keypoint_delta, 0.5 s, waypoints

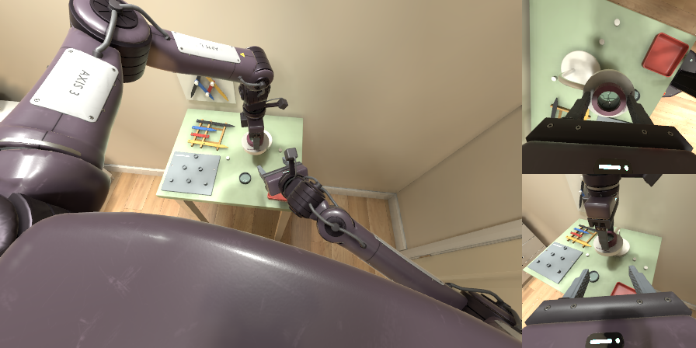R 36 565 331, -30 58 76, 93 0 37, 72. L -20 614 474, -1 100 0, 10 0 -99, 67. Camera 758, 0 88 47, 100 0 0

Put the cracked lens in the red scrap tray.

R500499500 L498500500423501535581501465
